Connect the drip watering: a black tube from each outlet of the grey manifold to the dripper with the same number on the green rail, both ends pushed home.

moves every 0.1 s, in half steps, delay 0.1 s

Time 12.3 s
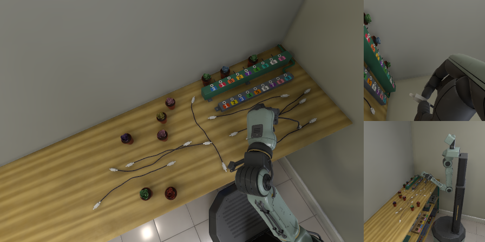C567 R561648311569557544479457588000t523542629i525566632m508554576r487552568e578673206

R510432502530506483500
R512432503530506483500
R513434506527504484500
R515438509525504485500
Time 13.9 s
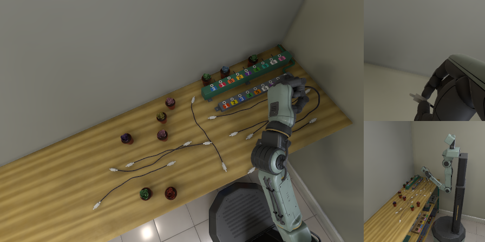C567 R581630328587512548459463583000t523542629i525566632m508554576r487552568e575674206

R519580529474490494500
R521580534474490494500
R523574544478488496500
R526568552480486500500
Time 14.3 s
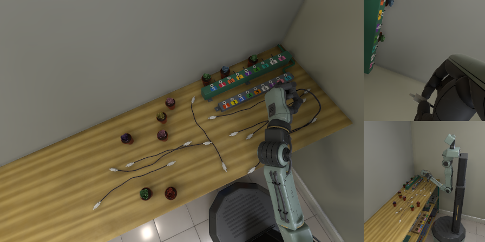C567 R586648335584517552451482585000t523542629i525566632m508554576r487552568e574673203

R533560562482484500500
R537552571484484501500
R542544580486484502500
R546540586488484503500
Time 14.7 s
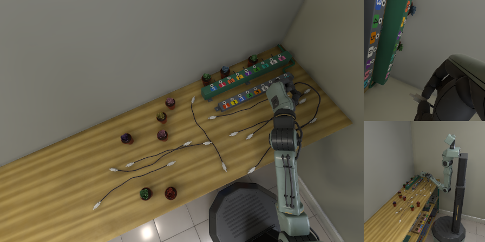C567 R593661350578523558442494581000t523542629i525566632m508554576r487552568e572674210

R547538588490484502500
R546540586490484502500
R545546583490486502500
R541550581493488501500t504524485i505477482
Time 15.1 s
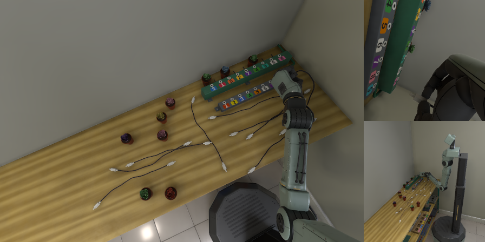C567 R603671369571529564433499575000t523542629i525566632m508554576r487552568e573673226

R536554574495490502500
R534552565495490502500
R528548553495492502500
R521544545497494501500
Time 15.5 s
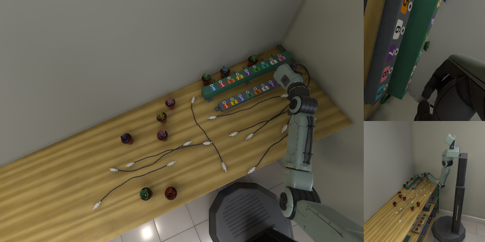C567 R611683384566532567428502570000t523542629i525566632m508554576r487552568e577670241

R514542535
R512538526
R508530517
R504520511500498500500
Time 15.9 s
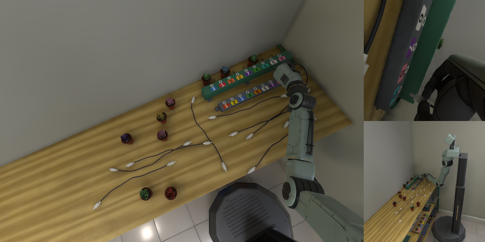C567 R615692391565533568427502569000t523542629i525566631m508554576r487552568e580667249

R500510504t504522487i505478484r500500499
Rt503518490i504482487m500501498r500500498
Rt502514492i503485490r500501498
Rt502511495i502489493
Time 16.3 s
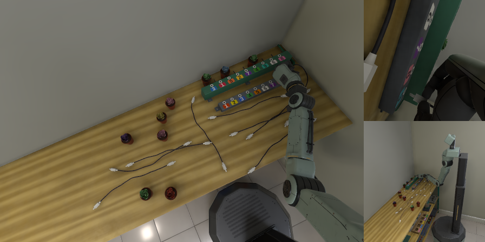C567 R615694392565533569427502568000t523542629i525566631m508554575r487552566e581667250

R500500500
Rm500500501r500499501
hold
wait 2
R499506502
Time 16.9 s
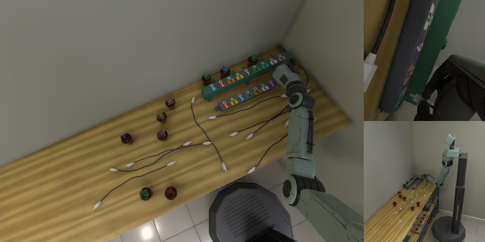C567 R615694392565533569427502568000t523542629i525566631m508555575r487552567e581667250

R498512504
R498514504
R499512502
R500512500
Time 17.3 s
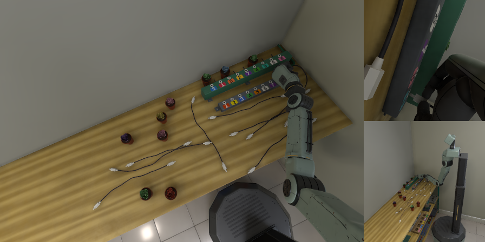C567 R615696393565533569427502568000t523542629i525566631m508555575r487552567e581666251

R499512497
R499512497t503514493i503486491
Rt503516491i504484489
R500512500t503519490i504482487
